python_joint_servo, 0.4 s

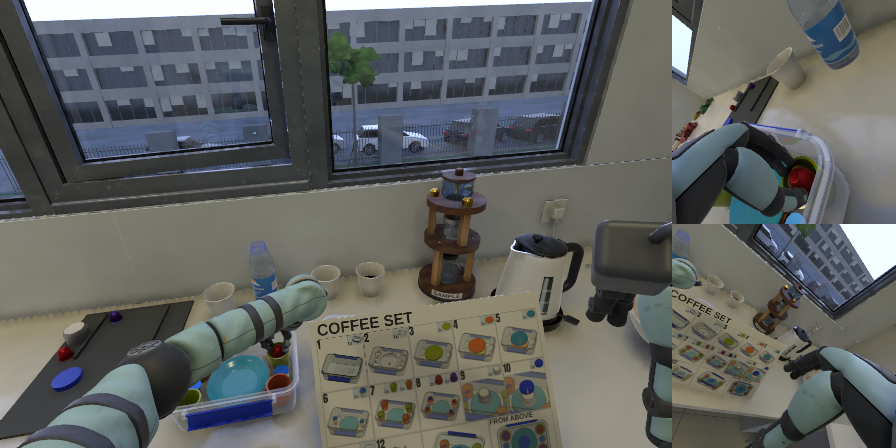R joints 150 66 -94 126 133 -94 117, 363 -78 1212, 0 -1 -100, 100 0 0, 81, tips 13 -10 103, 18 89 104, 3 90 105. L joints 63 43 -54 55 76 -119 153, 599 401 820, -1 1 -100, 3 -100 -1, 25, tips 12 -18 104, 18 -57 105, 4 -54 105. Torso joints 237. Base. Camera 153 36 1394, 83 36 -43, 38 -92 -5
right.servo_j([2.623, 1.152, -1.636, 2.203, 2.317, -1.640, 2.044])
right.gripper.move(0.081)
right.move_thumb(0.013, -0.010, 0.103)
right.move_index(0.018, 0.089, 0.104)
right.move_middle(0.003, 0.090, 0.105)
left.servo_j([1.103, 0.753, -0.936, 0.964, 1.325, -2.070, 2.675])
left.gripper.move(0.025)
left.move_thumb(0.012, -0.018, 0.104)
left.move_index(0.018, -0.057, 0.105)
left.move_middle(0.004, -0.054, 0.105)
torso.move(0.237)
base.move(0.000, 0.000, 0.000)

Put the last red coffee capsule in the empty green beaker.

left.servo_j([1.104, 0.759, -0.932, 0.974, 1.333, -2.083, 2.682])
left.gripper.move(0.029)
left.move_thumb(0.013, -0.018, 0.104)
left.move_index(0.018, -0.059, 0.105)
left.move_middle(0.004, -0.060, 0.105)
